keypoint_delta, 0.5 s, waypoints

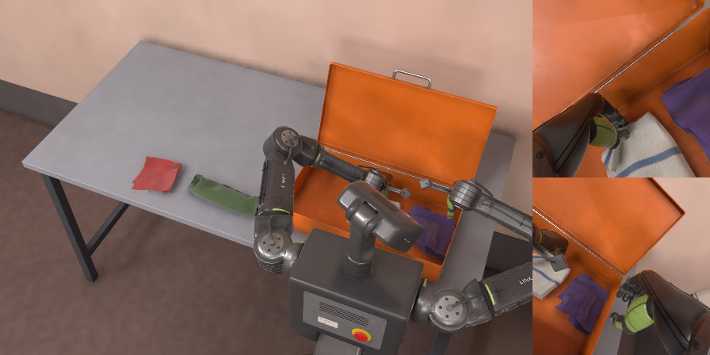R 500 1359 1102, -1 100 5, 42 -4 91, 30, tips 15 24 124, 21 69 125, 4 69 125, -13 70 122, -28 72 109. L 347 1527 1291, 6 100 6, -43 8 -90, 0, tips 15 -36 125, 21 -52 126, 5 -51 126, -13 -47 122, -28 -49 109. Base. Camera 1562, -2 74 67, 100 2 0

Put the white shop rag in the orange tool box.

R500500500497501495501500503t500500500i500500500m500500500r500500500 L500506501508499516505498508t502477491i499513495m500507497r500500500l500500500 B500500500
